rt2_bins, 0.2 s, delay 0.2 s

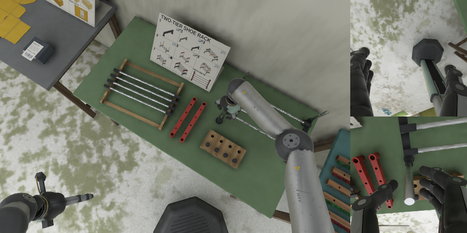R 662 -325 182, 0 0 -100, -77 -64 0, 37, tips 0 -28 144, 23 27 147, 0 27 147, -23 27 147. L 429 362 479, -1 0 -100, 0 -100 0, 126, tips 0 76 145, 23 -74 147, 0 -74 147, -23 -74 147. Base. Camera 387 -1 1260, 28 -7 -96, -27 -96 -1

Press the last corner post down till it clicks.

0 128 129 117 128 127 128 180 128 128 128 128 128 128 128 128 128 128 128 128 128 128 128 128 128 128 0 128 128 128 128 128 128 128 128 128 128 128 128 128 128 128
